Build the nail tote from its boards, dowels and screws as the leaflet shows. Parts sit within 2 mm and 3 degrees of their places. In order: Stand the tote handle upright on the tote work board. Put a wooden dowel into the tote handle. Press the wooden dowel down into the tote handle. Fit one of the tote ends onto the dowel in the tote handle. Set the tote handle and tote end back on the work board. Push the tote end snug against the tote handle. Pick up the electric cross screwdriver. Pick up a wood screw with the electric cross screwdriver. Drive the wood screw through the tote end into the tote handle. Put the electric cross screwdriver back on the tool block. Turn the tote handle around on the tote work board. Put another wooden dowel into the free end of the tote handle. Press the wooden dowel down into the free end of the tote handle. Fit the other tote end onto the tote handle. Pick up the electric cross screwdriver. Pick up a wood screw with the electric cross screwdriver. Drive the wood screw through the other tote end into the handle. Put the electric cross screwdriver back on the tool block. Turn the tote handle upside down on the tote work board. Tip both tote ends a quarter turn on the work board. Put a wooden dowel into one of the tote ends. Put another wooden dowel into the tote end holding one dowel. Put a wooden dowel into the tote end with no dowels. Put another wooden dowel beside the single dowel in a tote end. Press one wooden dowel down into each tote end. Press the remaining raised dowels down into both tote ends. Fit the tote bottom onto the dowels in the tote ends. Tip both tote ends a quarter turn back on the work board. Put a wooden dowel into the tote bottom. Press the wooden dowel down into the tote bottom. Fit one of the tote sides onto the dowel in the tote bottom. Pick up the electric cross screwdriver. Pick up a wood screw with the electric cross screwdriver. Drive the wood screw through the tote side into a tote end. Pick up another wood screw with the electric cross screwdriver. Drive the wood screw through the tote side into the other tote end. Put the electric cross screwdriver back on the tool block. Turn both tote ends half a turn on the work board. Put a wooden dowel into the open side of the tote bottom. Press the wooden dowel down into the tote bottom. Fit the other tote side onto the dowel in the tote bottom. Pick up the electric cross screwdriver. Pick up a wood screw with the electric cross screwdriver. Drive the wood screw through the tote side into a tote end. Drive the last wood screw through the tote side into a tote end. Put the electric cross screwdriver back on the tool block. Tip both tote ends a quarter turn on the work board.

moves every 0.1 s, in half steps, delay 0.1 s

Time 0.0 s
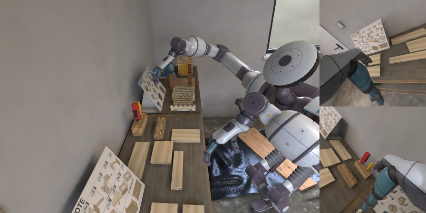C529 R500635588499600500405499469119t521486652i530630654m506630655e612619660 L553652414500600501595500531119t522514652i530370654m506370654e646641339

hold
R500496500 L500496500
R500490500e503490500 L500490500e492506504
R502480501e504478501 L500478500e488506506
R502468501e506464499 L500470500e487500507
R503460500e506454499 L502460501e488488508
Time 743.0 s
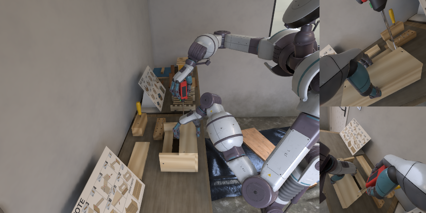C529 R523632519499600501409500458035t522529653i530584655m505585654e604585630 L525681488499600498600501490088t521496653i530388655m506387654e586681390

R501512498
hold
hold
hold
hold
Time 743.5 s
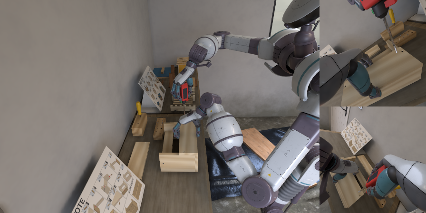C529 R523634518500600501409500458035t522529653i530584655m505585654e604586630 L525681488499600498600501490088t521496653i530388655m506387654e586681390

hold
R498500506t503540486i499472490m501485495
R496502512
R495502519
R495504522
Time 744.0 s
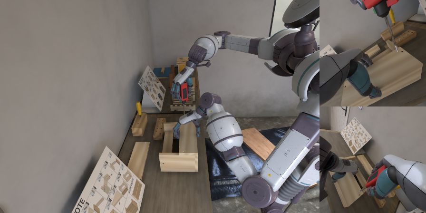C529 R523634520500600501409500458035t521529653i530584655m506585654e605587630 L525681488499600498600501490088t521496653i530388655m506387654e586681390

R495504522
R496506517 Lt504456495m500515499
R497506510
R499506502
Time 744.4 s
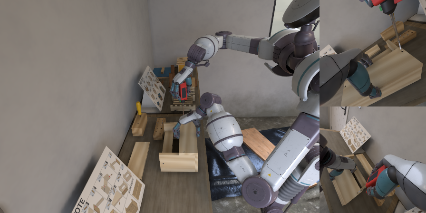C529 R522635524500600501409500458035t521529653i530584655m506585654e608587632 L525681488499600498600501490088t521496653i530388655m506387654e586681390

R498504499
hold
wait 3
R500500500
R500502500
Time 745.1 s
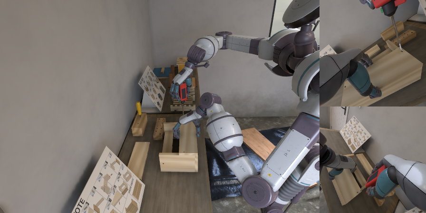C529 R522636524500600501409500458035t521529653i530584655m506585654e608588632 L525681487499600498599501490088t522496653i530388655m506387654e586681390

R500504500
R500504500
hold
R500502500
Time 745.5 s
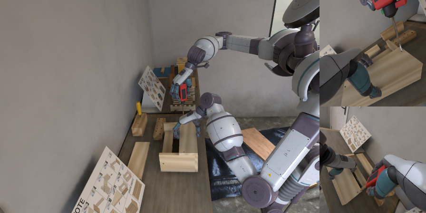C529 R522637524500600501409500458035t521529653i530584655m506585654e608588632 L525681487499600498599501490088t522496653i530388655m506387654e586681390

R500502500
R500504500
R500504500
R500504500t505540486
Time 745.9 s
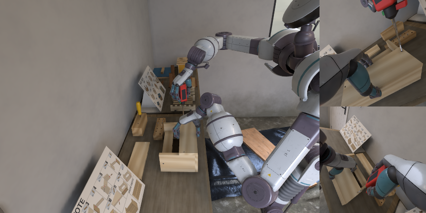C529 R522638524500600501409500458035t521529653i530584655m506585654e609588632 L525681487499600498599501490088t522496653i530388655m506387654e586681390

hold
R498502499
R498504499
R500504500
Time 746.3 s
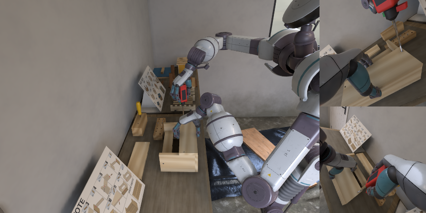C529 R522639524500600501409500458035t522529653i530584655m506585654e609589632 L525681487499600498599501490088t522496653i530388655m506387654e586681390

R500504500
R500502500
R500504500
R500502500
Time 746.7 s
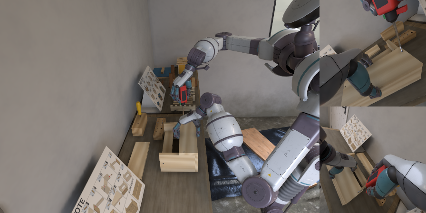C529 R522640524500600501409500458035t522529653i530584655m506585654e609589632 L525681487499600498599501490088t522496653i530388655m506387654e586681390

R500504500
hold
hold
hold
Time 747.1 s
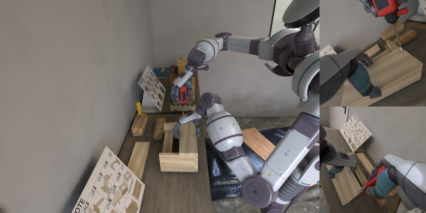C529 R522641524500600501409500458035t522529653i530584655m506585654e609590632 L525681487499600498599501490088t522496653i530388655m506387654e586681390

hold
R500500500
R500502500
R500504500
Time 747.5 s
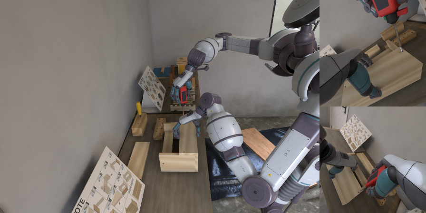C529 R522641524500600501409500458035t522529653i530584655m506585654e609590632 L525681487499600498599501490088t522496653i530388655m506387654e586681390

R500504500
R500504500
R500504500
hold
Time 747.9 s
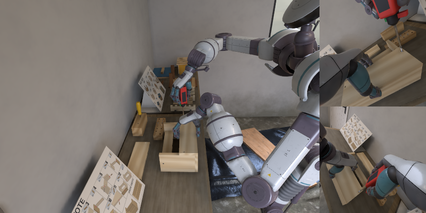C529 R522642524500600501409500458035t522529653i530584655m506585654e609590632 L525681487499600498599501490088t522496653i530388655m506387654e586681390

hold
R500506500
R500510500
R500514500
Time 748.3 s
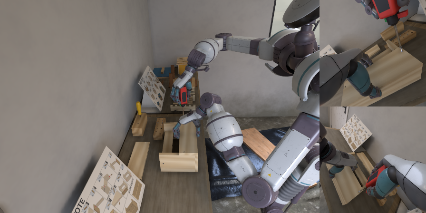C529 R522642524499600501409500458035t522529653i530584655m506585654e609590632 L525681487499600498599501490088t522496653i530388655m506387654e586681390

R499516502
R499516502
hold
hold
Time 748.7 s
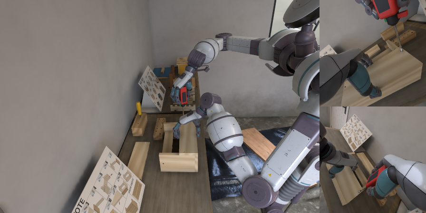C529 R522642524499600501410500457035t521529653i530584655m506585654e609591632 L525681487499600498599501490088t522496653i530388655m506387654e586681390

R499516502
hold
hold
R499516502
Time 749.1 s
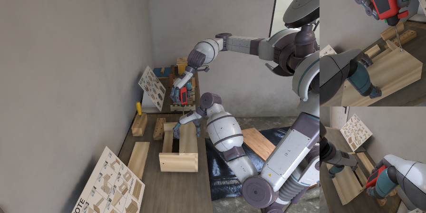C529 R522643524500600501410500457035t521529653i531584655m506585654e609591632 L525681487499600498599501490088t522496653i530388655m506387654e586681390

hold
hold
hold
R499516502t507541486
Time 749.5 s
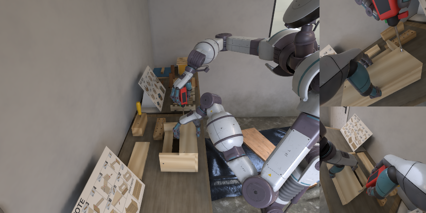C529 R522643524500600501410500457035t520529653i531584655m506585654e609591632 L525681487499600498599501490088t522496653i530388655m506387654e586681390

hold
R499516502
hold
R500516500
